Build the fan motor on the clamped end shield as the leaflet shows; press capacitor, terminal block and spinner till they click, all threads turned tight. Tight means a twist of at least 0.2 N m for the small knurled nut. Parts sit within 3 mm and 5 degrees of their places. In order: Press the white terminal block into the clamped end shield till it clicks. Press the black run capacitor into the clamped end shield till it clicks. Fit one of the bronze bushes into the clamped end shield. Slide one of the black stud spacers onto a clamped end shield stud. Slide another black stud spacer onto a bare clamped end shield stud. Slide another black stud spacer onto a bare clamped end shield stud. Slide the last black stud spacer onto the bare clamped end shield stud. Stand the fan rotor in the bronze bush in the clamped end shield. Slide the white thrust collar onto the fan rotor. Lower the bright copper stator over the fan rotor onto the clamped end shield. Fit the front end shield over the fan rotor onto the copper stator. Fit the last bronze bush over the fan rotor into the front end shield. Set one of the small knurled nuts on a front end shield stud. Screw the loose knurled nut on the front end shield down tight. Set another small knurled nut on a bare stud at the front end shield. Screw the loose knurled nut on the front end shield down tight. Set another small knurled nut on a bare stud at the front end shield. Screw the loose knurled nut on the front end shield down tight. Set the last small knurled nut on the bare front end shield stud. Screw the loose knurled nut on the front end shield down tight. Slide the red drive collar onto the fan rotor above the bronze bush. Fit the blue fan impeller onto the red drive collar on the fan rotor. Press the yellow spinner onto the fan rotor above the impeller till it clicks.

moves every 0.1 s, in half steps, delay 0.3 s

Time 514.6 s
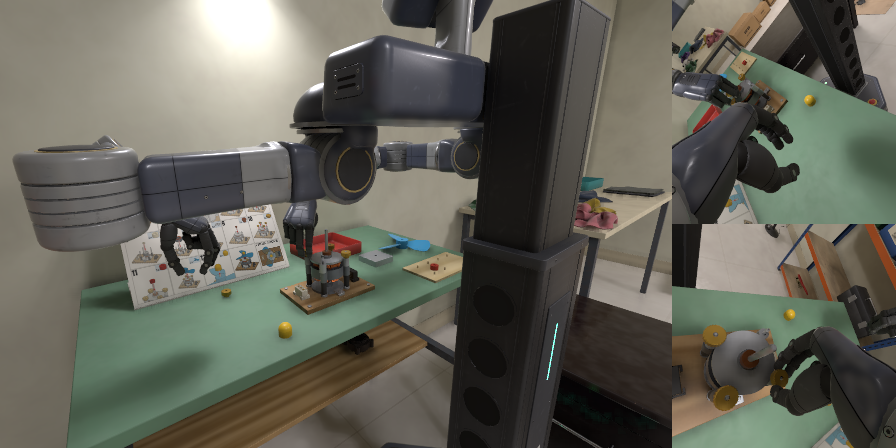C515 R480568438498599512475511404016t514530624i524562625m506560625r490540564l479539557e550512497 L428558388500600500404500471026t515474624i524432625m506432625r490460566l478461559e440511320

R500498500500578500500i499490496l500500498
R502498501500576500500r500501497l500500498e487466488
R502498501499580502500
R502498501499584502500r500501498l500501498
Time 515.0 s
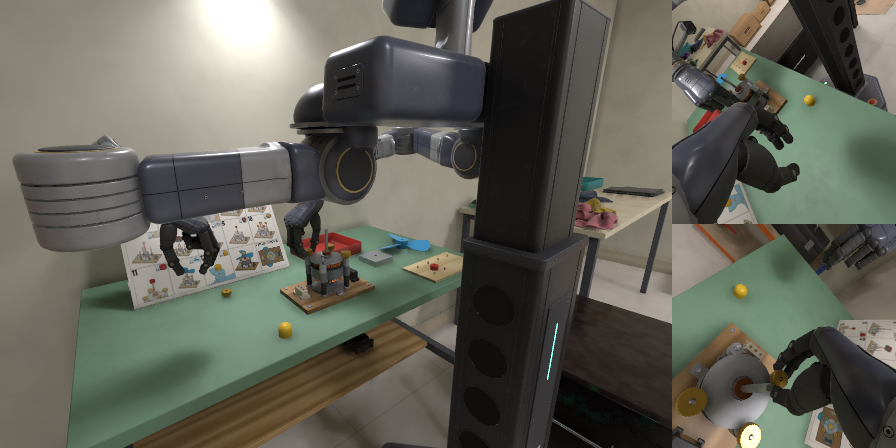C515 R480568438506599511421511440016t514529624i523561626m506559625r490540561l479540554e554498498 L428558388500600500404500471026t515474624i524432625m506432625r490460566l478461559e440511320

R502498501500590500500
R502498501501600498500e435494458
R502498501500610500500t504519494r499501499l500501499e426496448
R502498501500616500500e425502441
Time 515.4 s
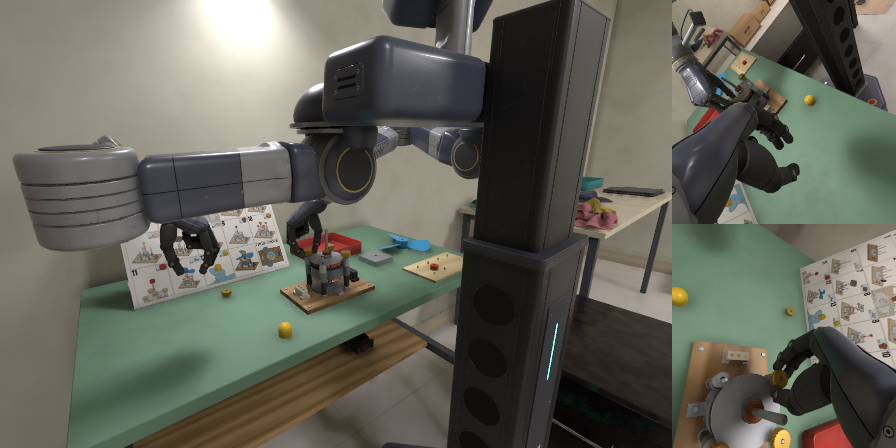C515 R480568438510599506401510495016t514529624i524561625m506559625r490541558l479540552e550492495 L428558388500600500404500471026t515474624i524432625m506432625r490460566l478461559e440511320

R502498501500616500500
R503498499501616498500e437520442
R503496499501596498500
R503496499501550498500t506519494r500501499
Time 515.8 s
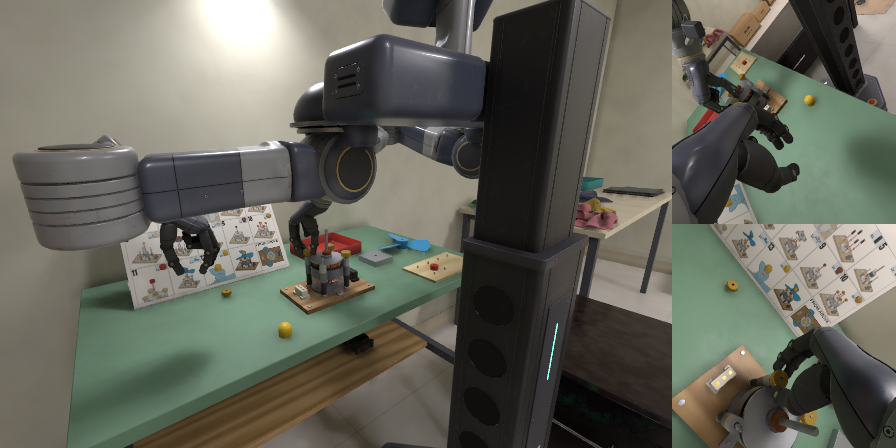C515 R480568438511599496427511568016t514529624i524561625m506559625r490542556l478542551e535491485 L428558388500600500404500471026t515474624i524432625m506432625r490460566l478461559e440511320

hold
hold
R501498498498498499500t505516496i498492498m500493497
R499496497498488499500t501506499i499497499m500498499
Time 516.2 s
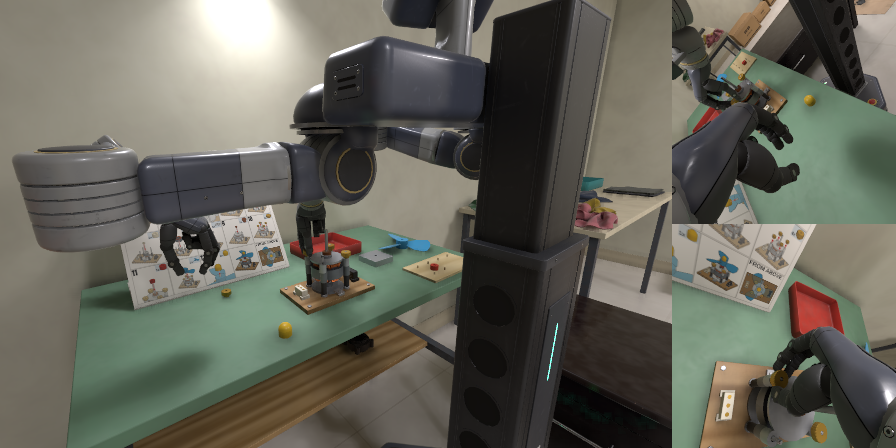C515 R480568438507599491483510598016t513529624i524561625m506559625r490542556l478542551e526495476 L428559388500600500404500471026t515474624i524432625m506432625r490460566l478461559e440511320

R499490497500448500500t499499500i500501500m500501500e520484519
R498486495500406500500t499498500i500502500m500502500e543474539
R500488496500386500500t500497500i500503500m500503500e561478553
R502496496498384499500e571490559
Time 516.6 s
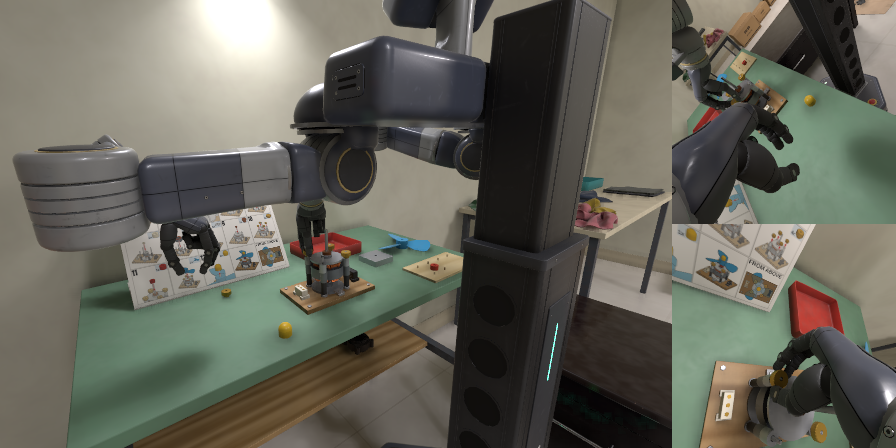C515 R480568438507599491480510597017t514529624i524561625m506560625r490543556l478542550e527495477 L428558388500600500404500471026t515474624i524432625m506432625r490460566l478461559e440511320

R505498498501386498500
R505500498500388500500e571500548
R506500496498400499500t501501500i500501500m500503500r500499502l500500503e561496536
R505498498498412499500t501502500r500498506l500499503
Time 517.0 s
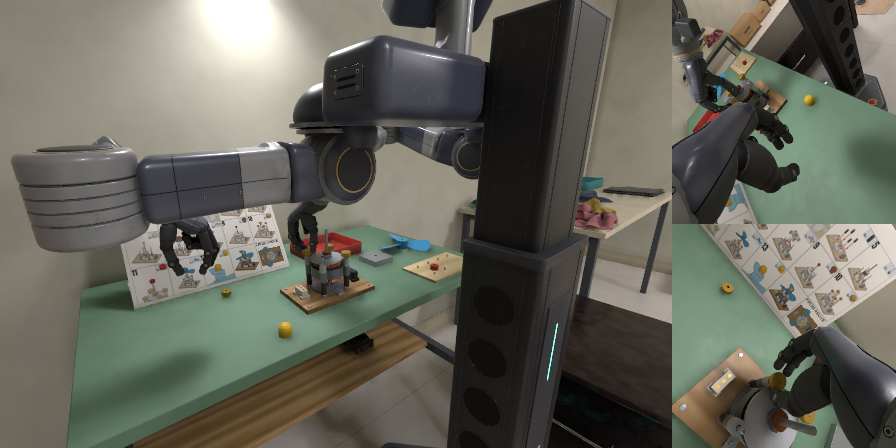C515 R479566438512599498417511554023t514526625i524564625m506563626r490543556l478542550e538490487 L428559388500600500404500471026t515474624i524432625m506432625r490460566l478461559e440511320

R503500499497418501500i500501500r500499504l501498506
R503500499497422501500r500499506l500499503
R504500500500422500500i500501500r500499505l501498503
R505500498500420500500l501499503e504578512
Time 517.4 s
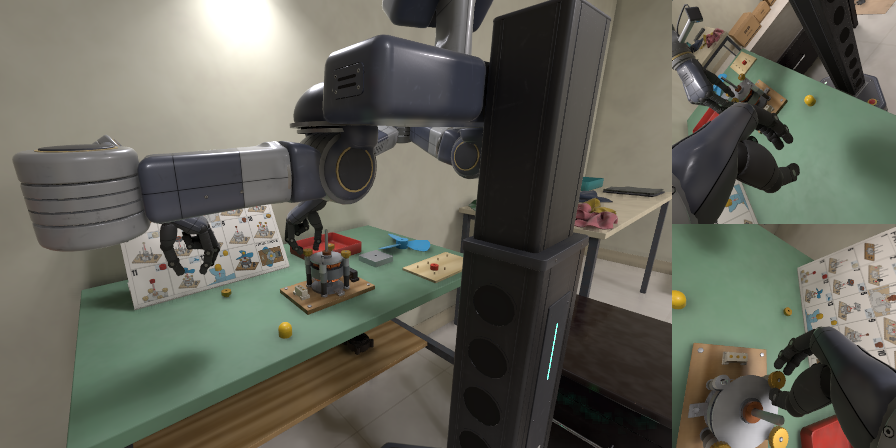C515 R480566438510599508402512481024t514526625i524565625m506566626r490542558l478541553e551491495 L428559388500600500404500471026t515474624i524432625m506432625r490460566l478461559e440511320

R504500500500416500500
R504500500500410500500
R504500500500400500500
R506500500500390500500l500500501e440530467
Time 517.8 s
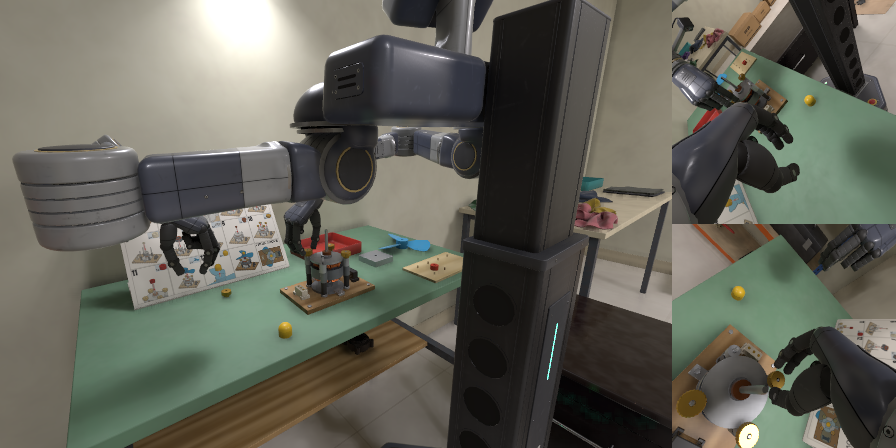C515 R480566437504599512430511430024t515527625i524566625m506566626r490540565l479539557e555504499 L428558388500600500404500471026t515474624i524432625m506432625r490460566l478461559e440511320

R506502500500384500500r500500501
R506508500500382500500e427502451
R504510500500408500500e442496457
R502504501502456501500
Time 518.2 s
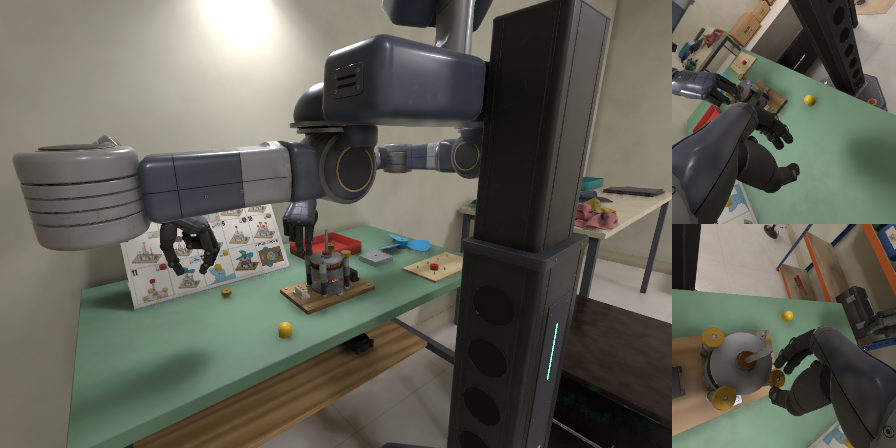C515 R480566438496599511496511401024t515527625i524566625m506566626r490540565l479539559e547515495 L428558388500600500404500471026t515474624i524432625m506432625r490460566l478461559e440511320

hold
hold
hold
hold
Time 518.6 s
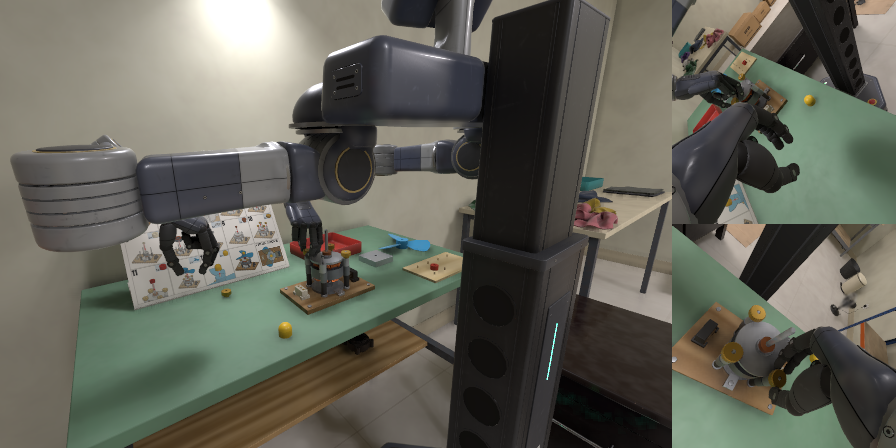C515 R480568437490599505556510418024t515527625i524566625m506566626r490540566l479539559e535515487 L428558388500600500404500471026t515474624i524432625m506432625r490460566l478461559e440511320

hold
R503500499
hold
hold
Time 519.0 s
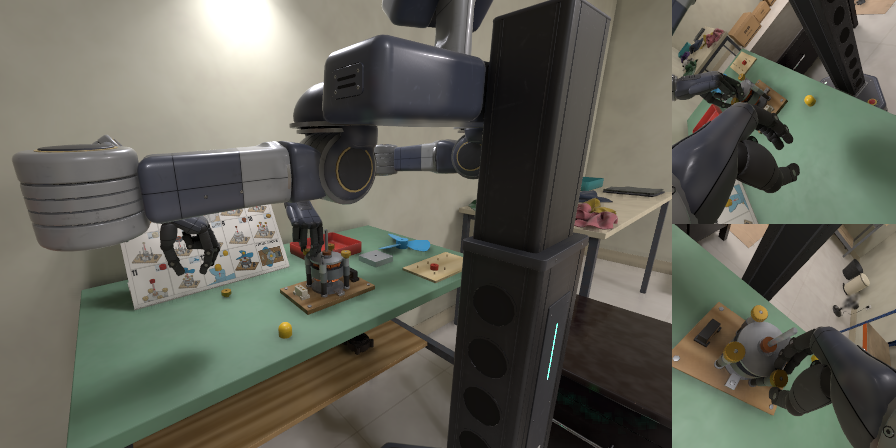C515 R480568438490599506556510418024t515527625i524566625m506566626r490540566l479539559e535515487 L428558388500600500404500471026t515474624i524432625m506432625r490460566l478461559e440511320

R503500499500502500500t500506500i500496500m500494500
R503500499500504500500
R502498501500506500500t500501499i499496500m500494499
R503498499500506500500t500503499i499500500m500499499
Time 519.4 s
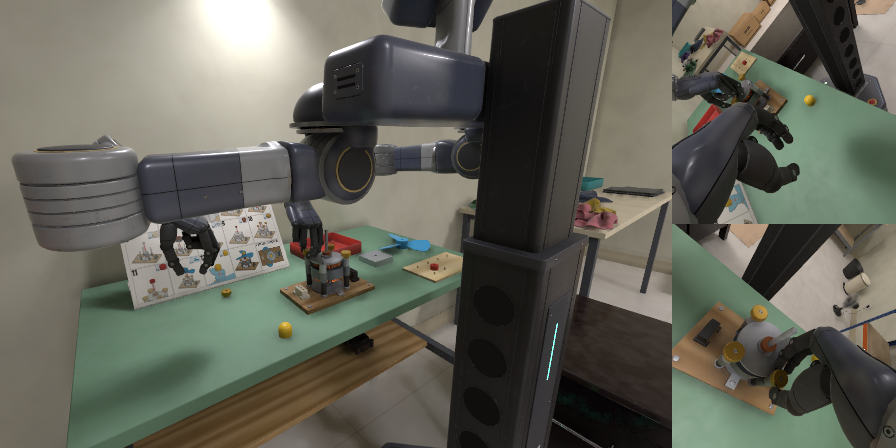C515 R480568437490599506556511418024t515527625i524566625m506566626r490540566l479539559e535515487 L428558388500600500404500471026t515474624i524432625m506432625r490460566l478461559e440511320

R503500499499506502500t501511497i499496499m500496498r500500499l500500499
R503500499499512502500t502519495i499493498m500493497r500500497l501500497
R503500499500552500500t502523493i499490497m500491496e530504523
R501500498500594500500r500500497l501501497
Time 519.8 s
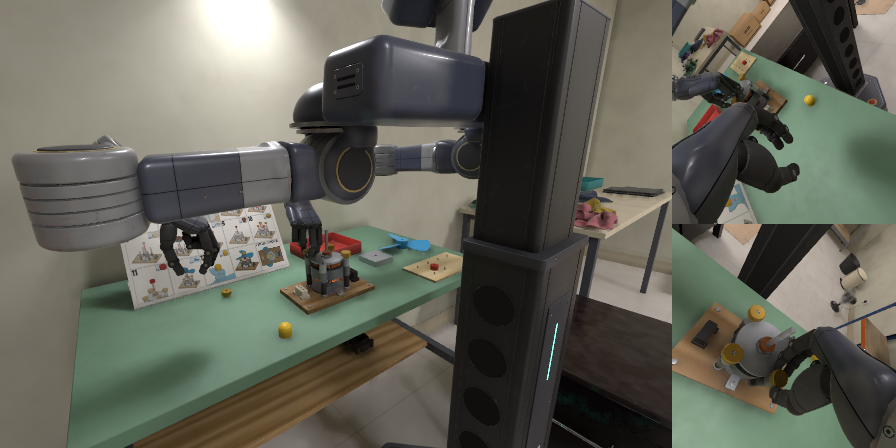C515 R480568437490599506553511416019t515528625i524564625m506562625r490540566l479539559e536515488 L428559388500600500404500471026t515474624i524432625m506432625r490460566l478461559e440511320

R501498498500612500500r500500497l501501497e570490546
R499498497499614502500t504521493
R499498497499604502500r500500497l500500498e550458527
R499498497499594502500e534438516
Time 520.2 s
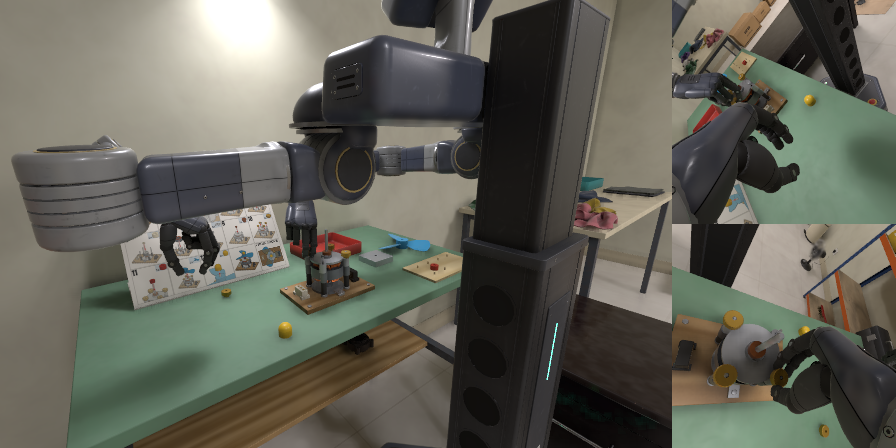C515 R480568438495599511507511401016t514531624i525562625m506560625r490540563l479539556e543516493 L428559388500600500404500471026t515474624i524432625m506432625r490460566l478461559e440511320

R499498497500588500500r500501497l500500498
R499498497499580502500
R499498497499576502500e494440489
R499498497500576500500t505522493r500501498l500501499e482430480
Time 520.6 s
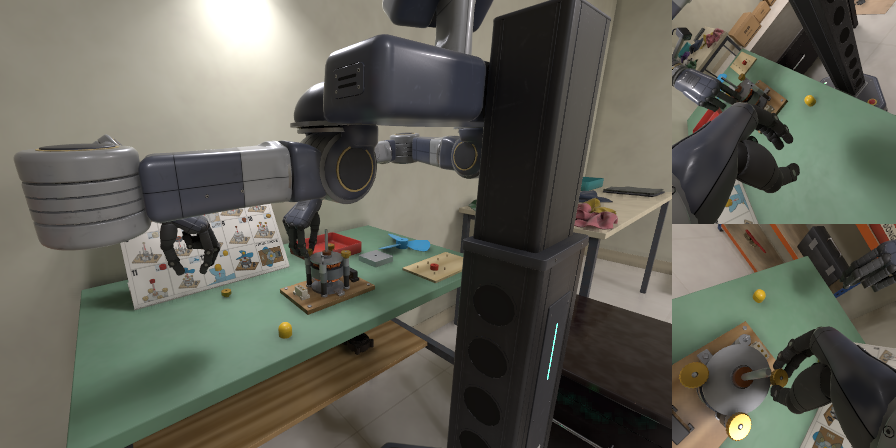C515 R480568438503599512436511424016t514530625i525562625m506560625r490540559l479540553e554507499 L428558388500600500404500471026t515474624i524432625m506432625r490460566l478461559e440511320

R498498499500578500500
R498498499500580500500e464466472
R498498499500586500500r499501499l500501499
R498498499502598501500e437486457
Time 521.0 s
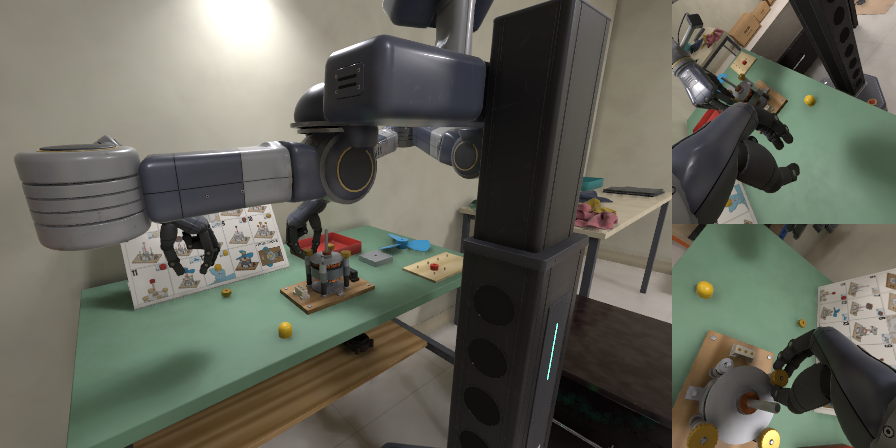C515 R480568438509599508405511472016t513530625i525562625m506560625r490541557l479540552e553493497 L428559388500600500404500471026t515474624i524432625m506432625r490460566l478461559e440511320

R498498499502608501500
R498498499502614501500e425502441
R499498502502618501500
R499498502503618499500t507522492m499492497r500501500e435520441
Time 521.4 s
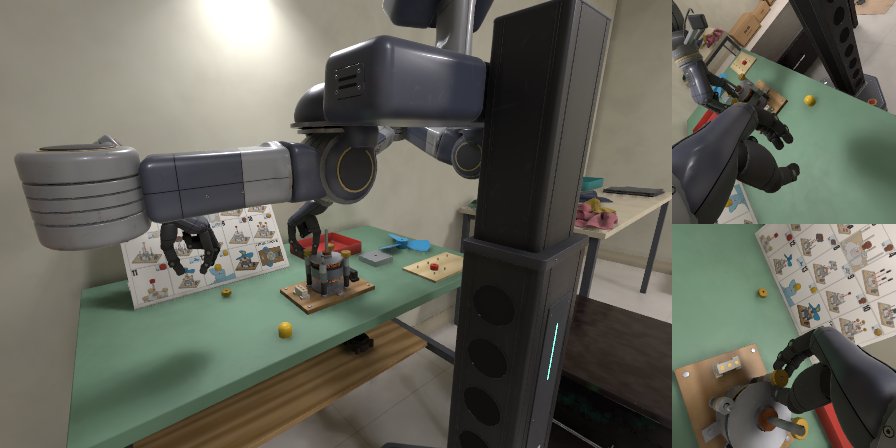C515 R480568438512599500409511539016t513530625i524562625m506560625r490542556l478542551e543488490 L428558388500600500404500471026t515474624i524432625m506432625r490460566l478461559e440511320

R500498500501598498500
R500498500500554500500
hold
hold
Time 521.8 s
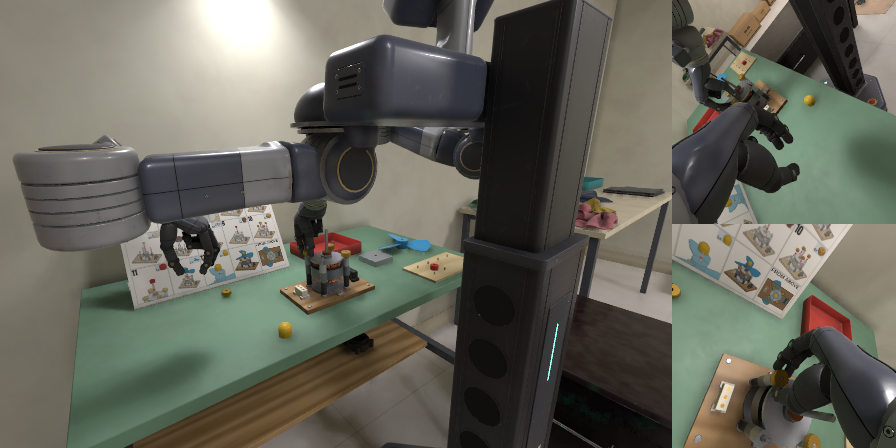C515 R480568438508599491470511595015t513531624i524562625m506561625r490543556l478542551e529490478 L428558388500600500404500471026t515474624i524432625m506432625r490460566l478461559e440511320

hold
R497498501503498499500t504513496i498494498m500495498
R497496501501488498500t501502500i500499500m500499500
R496490498500448500500t500499500i500501500m500501500e521480517
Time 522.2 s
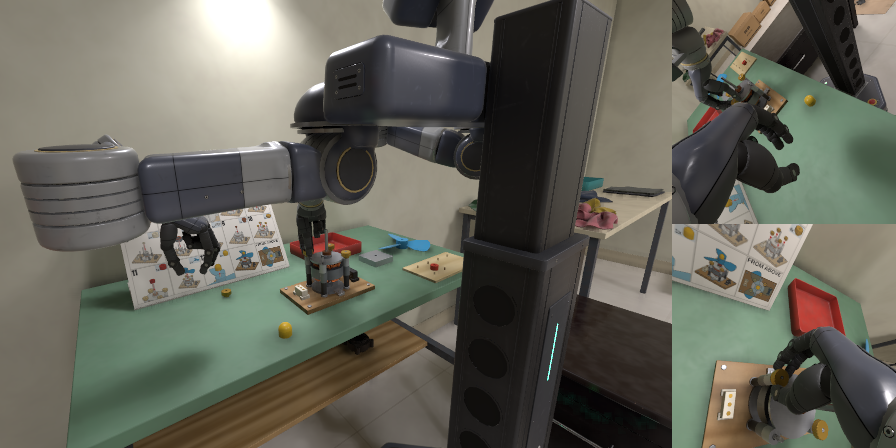C515 R480568438506599490483511598015t514531624i524562625m505560625r490543556l478542551e526492475 L428558388500600500404500471026t515474624i524432625m506432625r490460566l478461559e440511320

R496486498500406500500t500498500i501503500m500503500e543470537
R499488497500386500500t500498500i500504500m500503500e559478552
R502494496500384500500i500502500e567490558
R503498497500386500500t500500499m500501500
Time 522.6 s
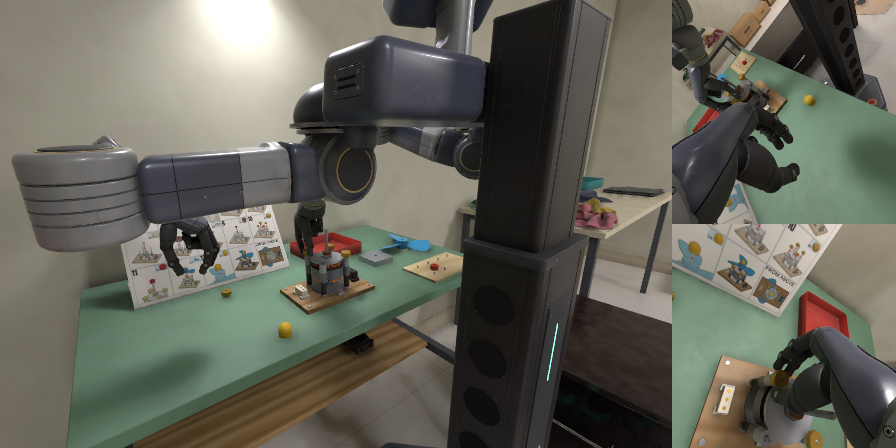C515 R480567438509599492458511590019t514528625i524563625m505563626r490543556l478542551e528490477 L428559388500600500404500471026t515474624i524432625m506432625r490460566l478461559e440511320

R503498499500392500500e570508552
R503498499499402502500e559496535
R503498499499414502500
R503498499499420502500
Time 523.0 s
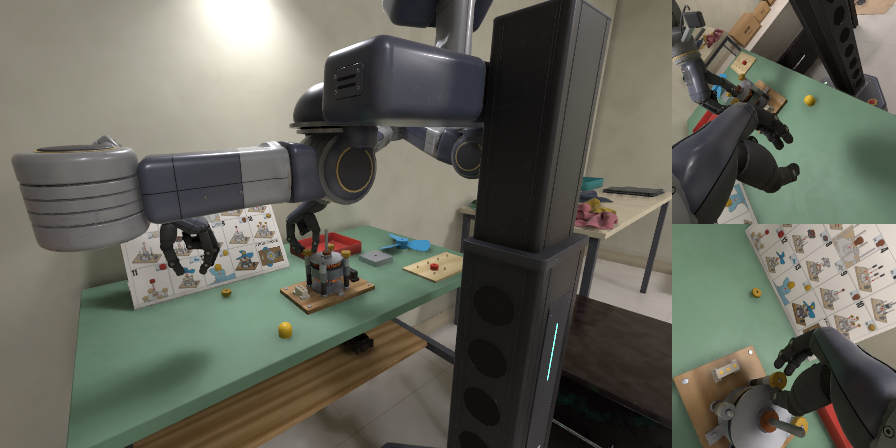C515 R480567438513599502404512526023t514527624i524565625m505565625r490543556l478542551e542488489 L428558388500600500404500471026t515474624i524432625m506432625r490460566l478461559e440511320

R503498499499424502500e527538524
R502498501500426500500m500501500r500499501l500499501
R503500499500424500500e507594520
R504500500500416500500e495620511
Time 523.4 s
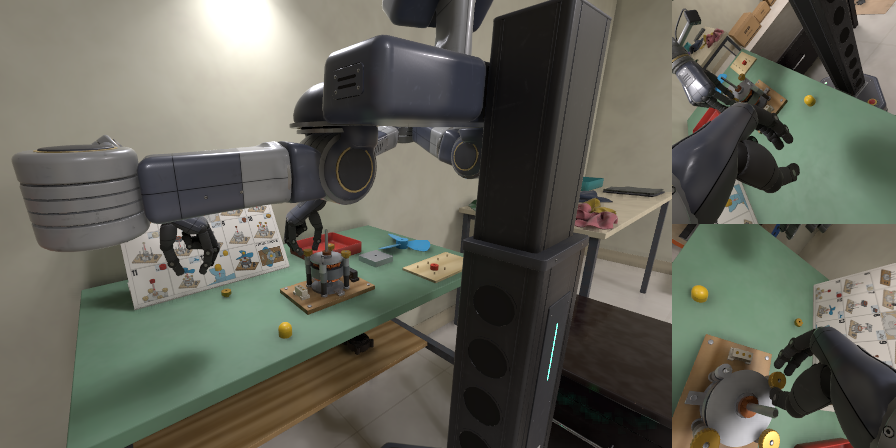C515 R480566437508599509408511463023t514527624i524565625m505564625r490543556l478542551e553490495 L428558388500600500404500471026t515474624i524432625m506432625r490460566l478461559e440511320

R506500500500408500500
R507500499500400500500r500500502l501500502
R504500500502392501500i500501500m501501500r500498503e442530468
R504502500502384501500t501501500r500499506l501499505
